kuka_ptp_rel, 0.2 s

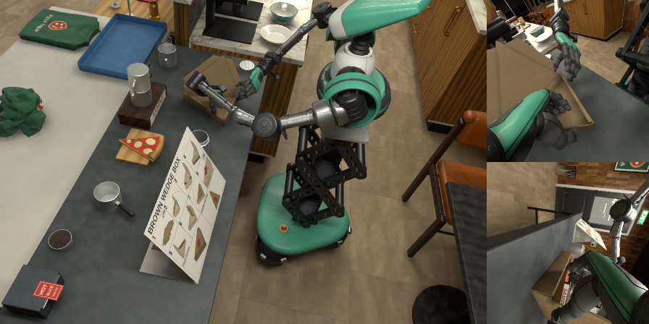R joints 49 70 -80 122 -98 6 90, 437 -101 940, 81 25 -53, -27 96 4, 81, tips 14 -7 123, 19 87 129, 5 91 125, -13 106 121, -28 104 102. L joints 62 13 -48 57 81 -97 -64, 504 47 949, -20 12 -97, 22 97 8, 40, tips 16 -25 124, 21 -78 126, 4 -82 125, -12 -84 122, -28 -87 110. Torso joints 329. Base. Camera 299 1255 2096, 3 -64 -77, -98 -17 10

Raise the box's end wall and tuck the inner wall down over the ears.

R: PTP_REL {A1 -2.28, A2 1.91, A3 3.05, A4 0.78, A5 16.40, A6 0.98, A7 -15.99}
R: GRIP(78.4)
R: SET_index({index_x 0.4, index_y -3.9, index_z 0.1})
L: PTP_REL {A1 0.72, A2 0.43, A3 0.69, A4 0.14, A5 0.04, A6 0.09, A7 1.25}
L: GRIP(60.7)
L: SET_thumb({thumb_x 0.2, thumb_y -1.1, thumb_z -0.1})
